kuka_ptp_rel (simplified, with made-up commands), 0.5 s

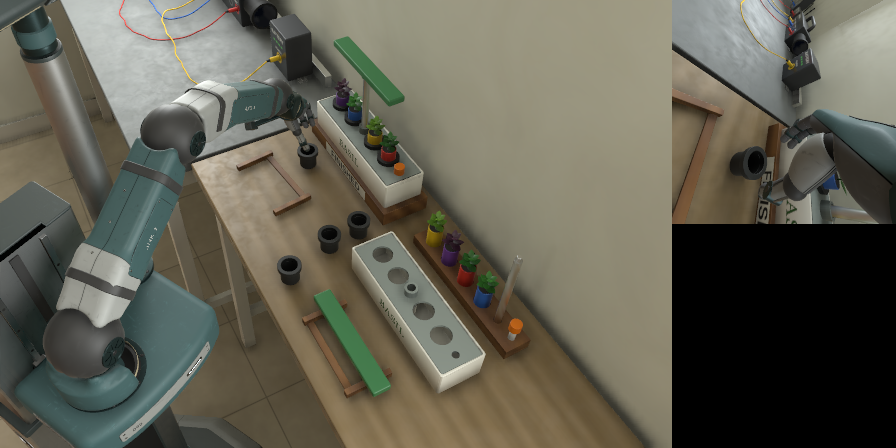R joints -100 54 68 18 -30, -67 731 102, 27 17 -95, -55 83 -1, 68, tips 15 6 124, 21 88 125, 4 88 125. Torso joints 666. Base. Camera 661 -203 1154, -37 54 -76, 82 57 0

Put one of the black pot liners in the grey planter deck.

PTP_REL {A1 -0.12, A2 1.44, A3 -0.32, A4 -1.10, A5 0.09}
GRIP(67.2)
SET_thumb({thumb_x 0.0, thumb_y 1.2, thumb_z 0.0})
